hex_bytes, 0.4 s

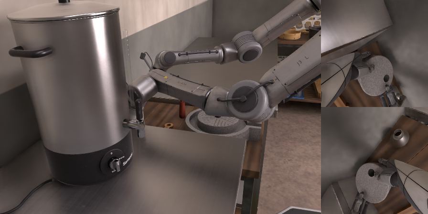R -141 470 1062, -46 30 -84, -33 81 48, 58, tips 26 88 116, 36 155 104, 6 170 105, -25 160 101. L -154 470 1006, -4 30 95, 51 -81 28, 58, tips 26 -88 116, 37 -155 105, 6 -170 105, -25 -160 101. Base. Camera 1366, -2 42 91, 100 5 0

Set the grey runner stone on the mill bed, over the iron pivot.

7A57CC8EB8678058047028008008008008008008008008008008008007B783E8F478681A7F8707800800800800800800800800800800800800800800800
